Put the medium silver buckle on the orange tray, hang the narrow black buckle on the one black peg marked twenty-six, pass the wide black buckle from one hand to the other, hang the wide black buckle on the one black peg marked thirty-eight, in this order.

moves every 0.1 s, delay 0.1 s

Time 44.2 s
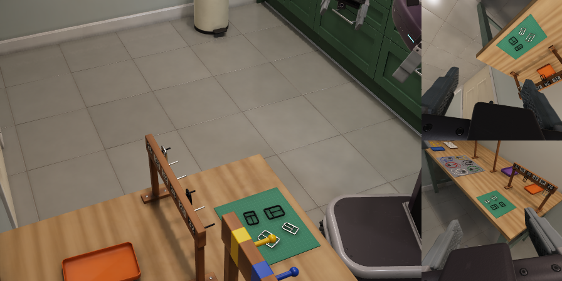C540 R589669576469532410408466519094e620584629 L610666502457590503449478417094e663565543

hold
B500502499
B502508496
B503515491
R500500497 L500501497 B505523487
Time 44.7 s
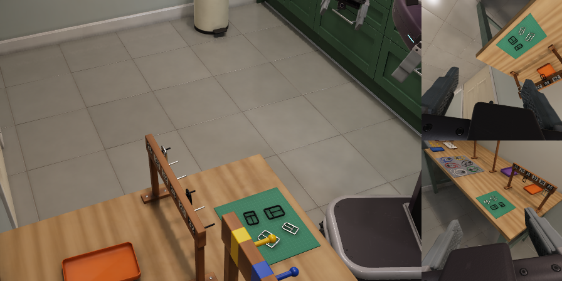C540 R588669575469532411408466520094e620584628 L610665502457590503448478417094e663565541

B507530483
B509537480
L499500498 B510544476
B511550472
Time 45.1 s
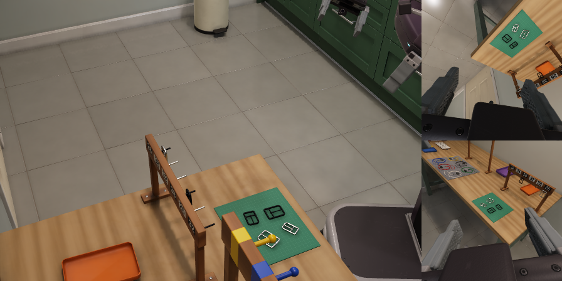C540 R585669565464532412409466525094e619584618 L602666491458590505444478420094e658565529

B513555469
B514559467
B515562465
B516565463
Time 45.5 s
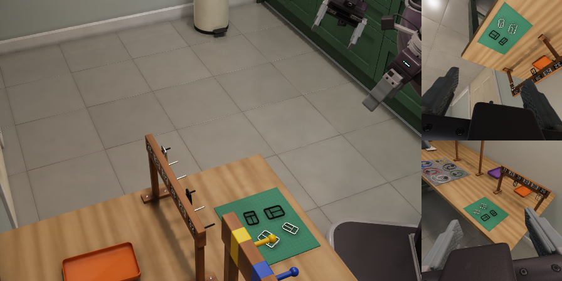C540 R577669547454532417413466535094e616584594 L585666471458590510435478427094e644565502

B517568462
B517569461
B516570461
B516569462
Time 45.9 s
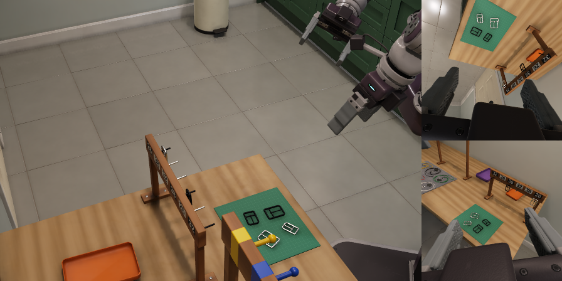C540 R567669531446532422417466544094e612584577 L568666455460590514428478434094e631565482

R500499501 B517568462
B516566463
B515563465
B514559467
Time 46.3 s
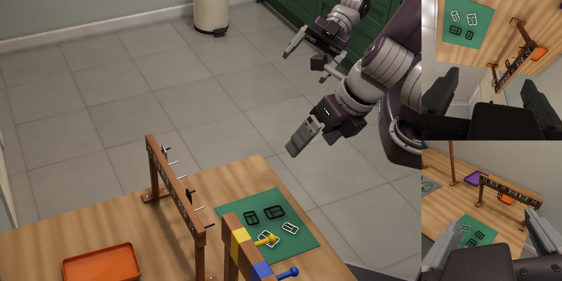C540 R554669514438532429422466553094e604584555 L546666438462590519421478442094e612565458

B513555469
B512549472
B510543475
B508537479
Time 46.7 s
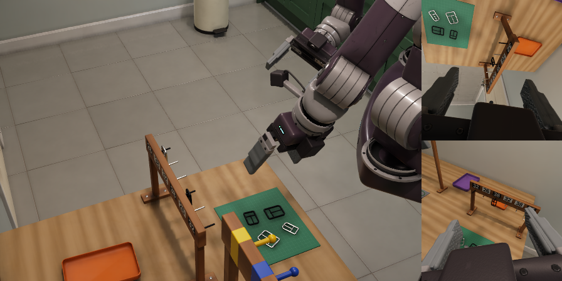C540 R541669501431532435428466560094e594584534 L526666426464590522416478451094e592565438

B507531483
B505523487
B503516491
B502508496
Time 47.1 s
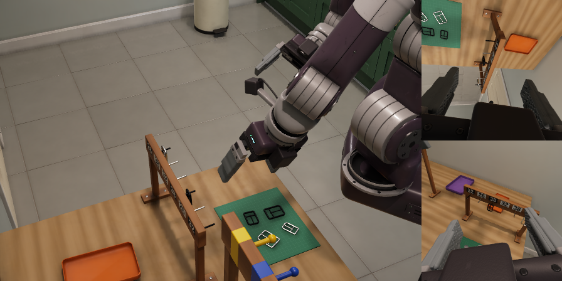C540 R536669496429532438430466563094e590584528 L518666422465590524414479454094e585565431

hold
hold
hold
hold
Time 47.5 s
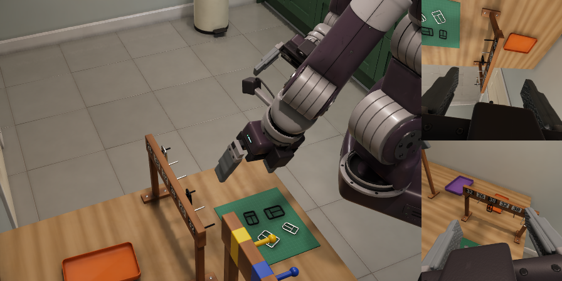C540 R536669497428532438430466563094e589584527 L517666422465590524414478454094e583565430

hold
hold
hold
hold
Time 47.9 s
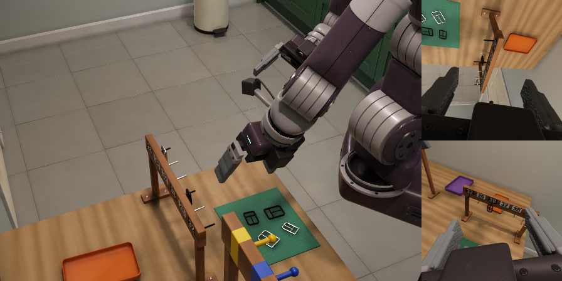C540 R535669496428532438430466563094e589584527 L517666422465590524414478454094e583565430

R502504505499503498500 L503504500496501497460
R503508510499507496500 L504509498491501494460
R503512514499509494500 L500512497487502494460
R504515516498510493500 L493511498484503497500
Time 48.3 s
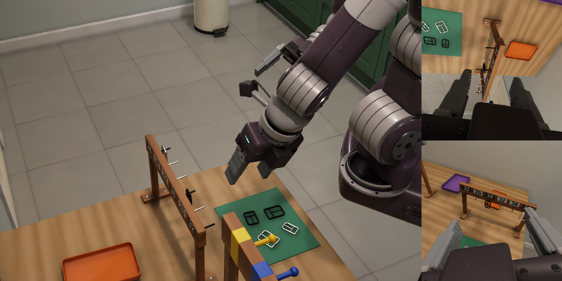C540 R536672499426534443433470568094e589584527 L518668421470594516412479457054e582565429

R504517517498512492500 L482508504484505503500
R504517518499512492500 L473505510486507509500
R504516518499512492500 L469507511491509513500e481504500
R505516517498512492500 L469511509495511515500
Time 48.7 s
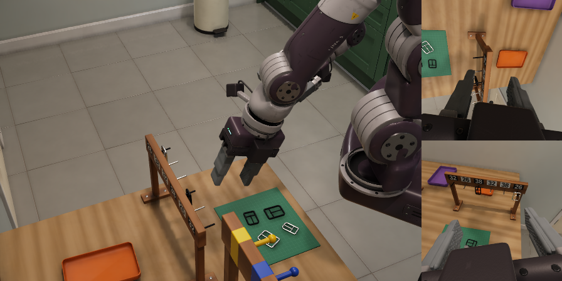C540 R538679507421542455443479579094e588587530 L509672423465594498411466471050e575565427

R506516516498511492500 L478516505494513512500
R506516517499511493500 L487519503493515508500
R506517518499512492500 L492519504491516506500
R506517518498512492500 L493517506491516506500
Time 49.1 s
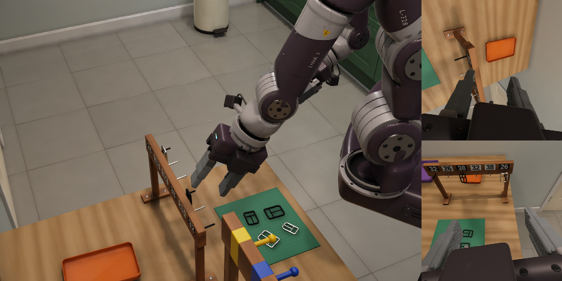C540 R540687515420551469457488590094e588590533 L500681426450587498413450497050e560569427

R507516517498511493500 L492516512490514507500
R507516517499511492500 L491517518488511508500
R507517518499512492500 L492517521485508508500
R508517518498512492500 L494516524484507507500
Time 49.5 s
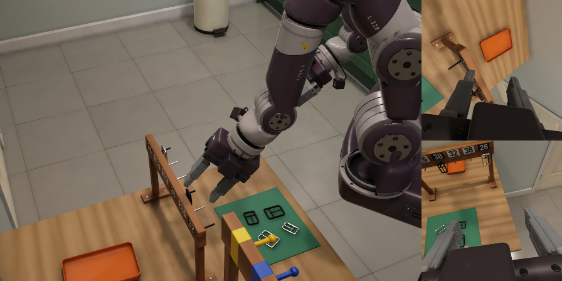C540 R542694522421558479470494595094e587592535 L496688431442581495419444519050e551573431

R508516518498512492500 L496514526483507507500
R508516517499512493500 L497512528483506507500
R509516517499512493500 L498511530483505507500
R509515517499511492500 L499511532482505507500
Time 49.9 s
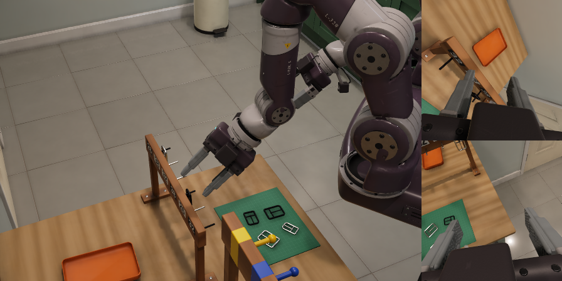C540 R545701529425566491488500599094e585595537 L493694443433572481428444540050e540582448

R510516516498511492500 L500512533482504507500
R509516516498512493500 L502512533483504507500
R509516516499512493500 L502511534483504507500
R510515516499512492500 L502511535483503507500
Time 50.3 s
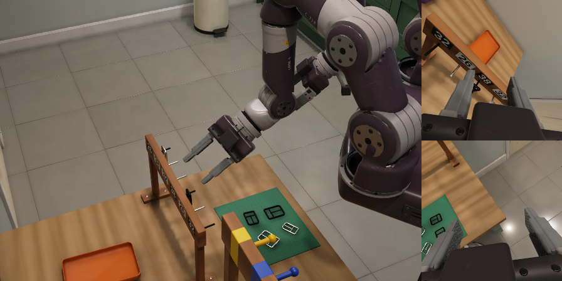C540 R549709537432574501505504600094e583597540 L493699458425557468437450559050e539595471

R511515515499512492500 L502512534484503507500
R510515515499512493500 L502513534484504507500
R510515515498512493500 L502514534483504507500
R511515515498512493500 L501515534483503508500
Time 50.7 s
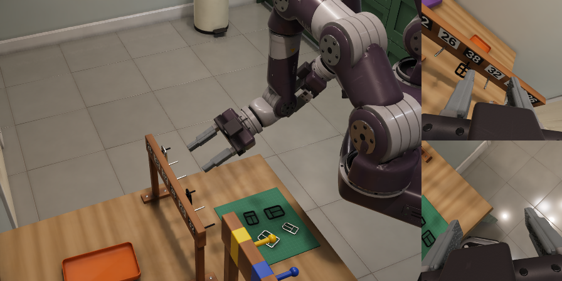C540 R553716544442581510523504597094e581600541 L493704473418540459445462574050e545611489

R510515515499512492500 L498516533483503508500
R510515514499511492500 L495516532483504507500
R510515513499511493500 L493517531483504507500
R511514513499512493500 L491519530484504508500
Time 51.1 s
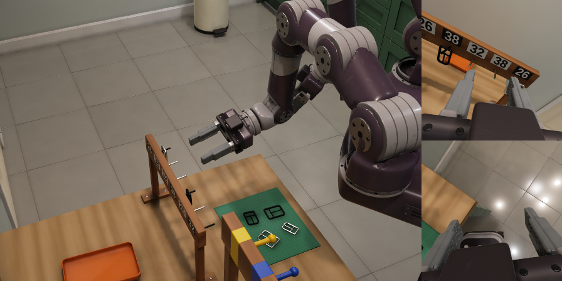C540 R557723551453587517540504592094e580604544 L492712488413519455451477584050e549631499

R511514513499512493500 L488522528484505507500
R510513513499512493500 L485522524484505506500
R510512511499510493500 L485517518485504506500
R508509508499508495500 L486511512489504506500
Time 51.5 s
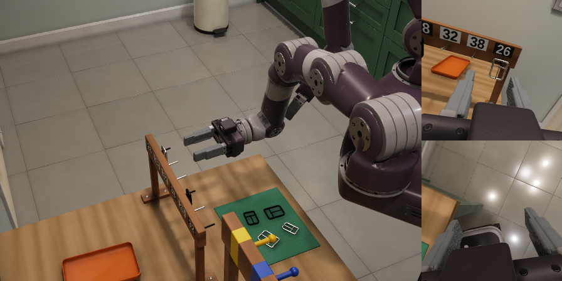C540 R562730558467592522557501582094e577608547 L486722500410496457457497590050e550661500

R504504504 L491505506494503504500
R502500500500502499500
hold
hold
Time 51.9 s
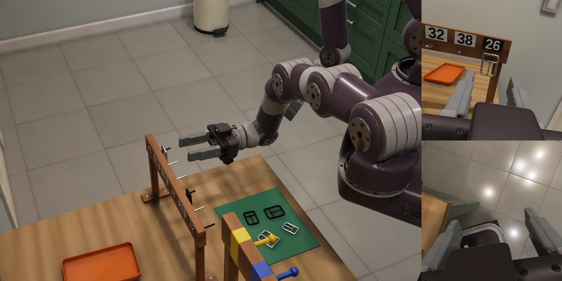C540 R564731559470593523561500579094e577609548 L484723502409491459459500591050e549667498

hold
hold
L500499498
R500498498 L500498497
hold
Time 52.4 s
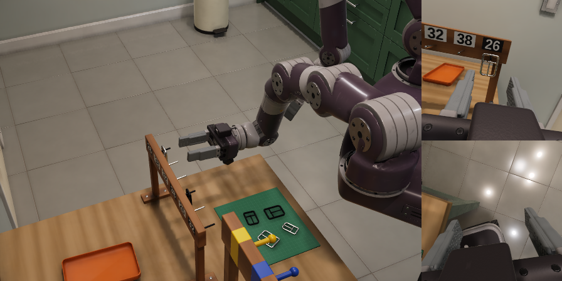C540 R563731559470593523561500579094e577609548 L484723502409491459459500591050e549667498

hold
hold
L497498497
L492497494
L486496490
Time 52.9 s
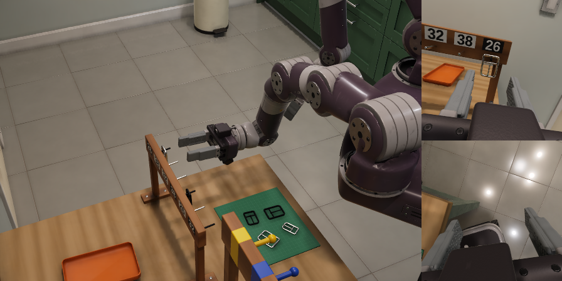C540 R563731559470593523561500579094e577609547 L483723502409491459459500591050e549666498

L481496487
L482497487
L485498490
L487499493
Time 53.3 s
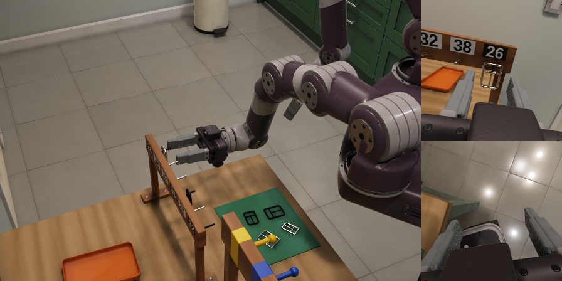C540 R563731559470593523561500579094e577609547 L476722497409491459459500591050e543664496

L489500494
L494500496
hold
hold
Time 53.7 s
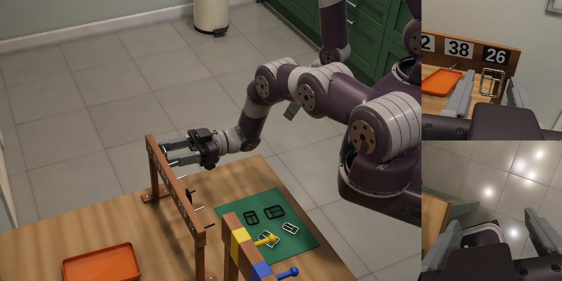C540 R563731559470593523561500579094e577609547 L471722495409491459459500591050e540665494

L501499499500500500470
hold
hold
hold
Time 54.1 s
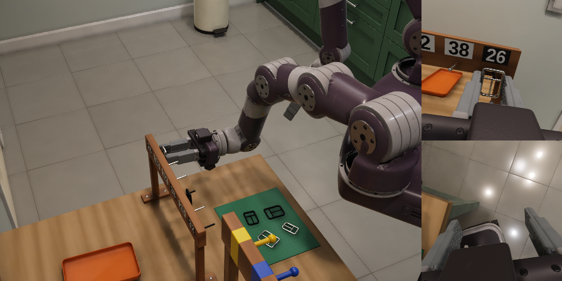C540 R563731559470593523561500579094e577609547 L471722495409491459459500591031e540665494

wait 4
L501499499
hold
hold
hold
L502497499
L505496500
L511496503
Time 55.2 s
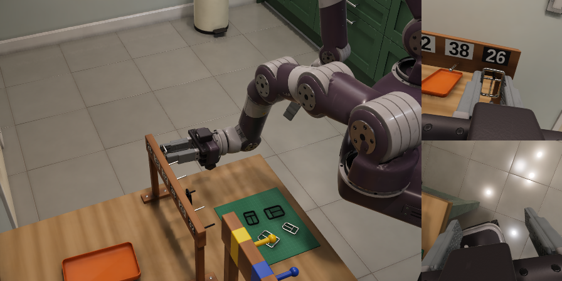C540 R563731559470593523561500579094e577609547 L472722495409491459459500591031e540664494

L516495506501500499500
L518484507501502496500
L517471505502505492500
L509461499503507488500
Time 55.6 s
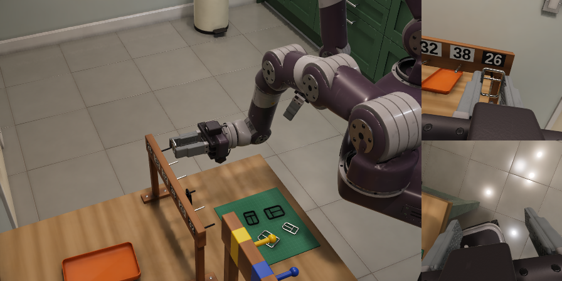C540 R563731559470593523561500579094e577609547 L479717498407496462462501593031e544658498

R501499498 L499457491503507486500
L490461484504508485500
L484469480504509485500
L478478477505509485500
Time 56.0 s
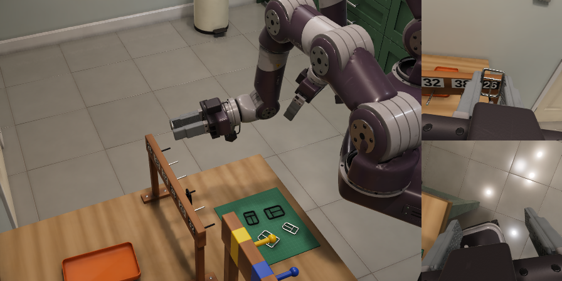C540 R563731559470593523561500579094e577609547 L477701494405517475475503597031e543627495

L474485475505509485500
L472492472505510485500
L471496469505510485500
L470499468505510485500
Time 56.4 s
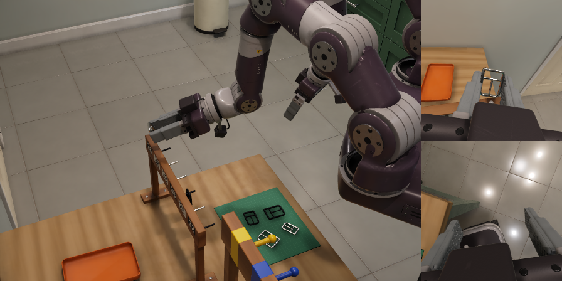C540 R563731559470593523561500579094e577609547 L466696484409540491490500599031e533607479

L470502467505510485500
L471506465505510485500
L473509465504509485500
L474512466503509484500
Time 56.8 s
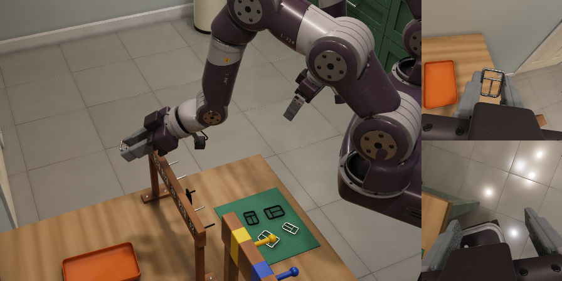C540 R563731558470593523561500579094e577609547 L453698469420560507503493600031e523599458

L474515466502508484500
L474520464499503485500
L474525464496498485500
L476533468494497485500
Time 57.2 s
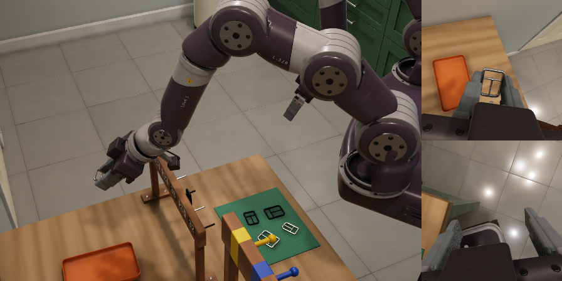C540 R563731558470593523561500579094e577609547 L440708452439579512508491599031e512604439

L480539473493499486500
L486544477494501487500
L492547479496501488500
L501550482497500489500
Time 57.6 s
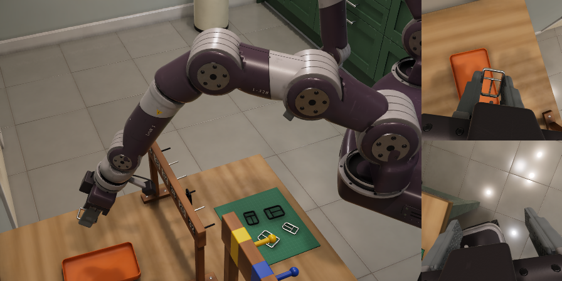C540 R563731558470593523561500579094e577609547 L434725443456590505507498600031e505616436

L508550487498500490500
L512543492499500492500
L512533495500500494500
L508518498500500497500
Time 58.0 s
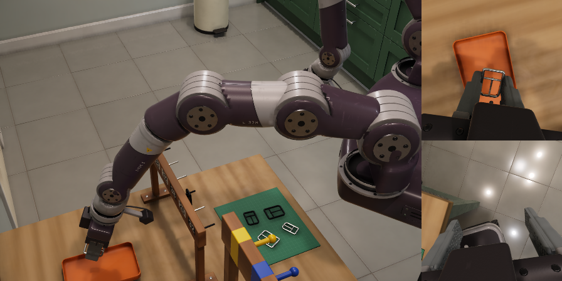C540 R563731558470593523561500579094e577609547 L437745437470595502506500600031e500635433

L503506501
hold
hold
hold
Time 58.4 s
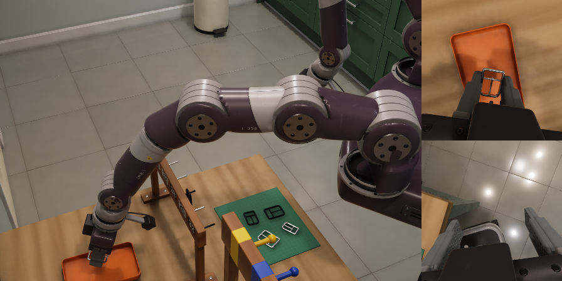C540 R563731558470593523561500579094e577609547 L438748437471596502506499600031e499639433

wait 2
L502498501
hold
L501499501
hold
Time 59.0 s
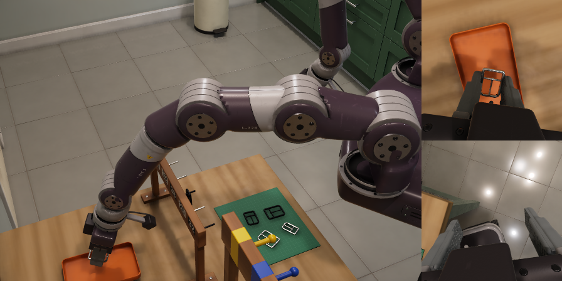C540 R563731558470593523561500579094e577609547 L438748437471596502506499600031e499639433

hold
L502505500
L503513499
L503519499499500500500
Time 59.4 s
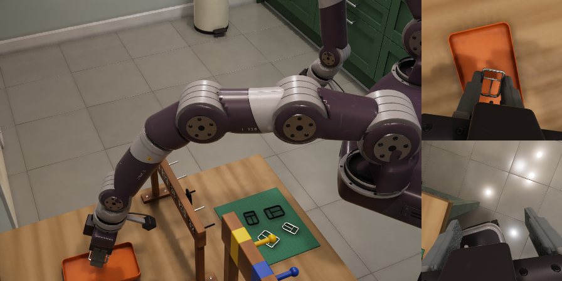C540 R563731558470593523561500579094e577609547 L438750437471596502506499600031e499640433

L502520499
L502517500
L501511500
L501505500
